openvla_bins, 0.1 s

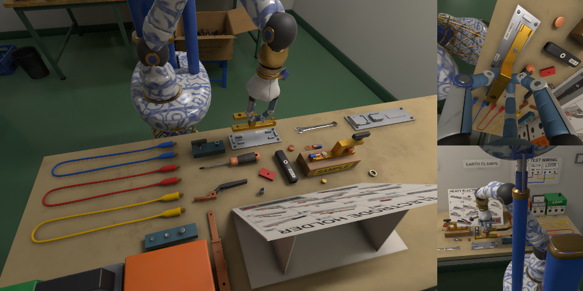R 113 -90 650, -8 63 77, 20 77 -61, 11, tips 0 -29 146, 6 3 146, -4 4 145. Base. Camera 583, 1 -62 -78

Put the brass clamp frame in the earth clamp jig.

128 132 133 128 128 128 39 128 128 128 128 128 128 128 128 128 128 128 128
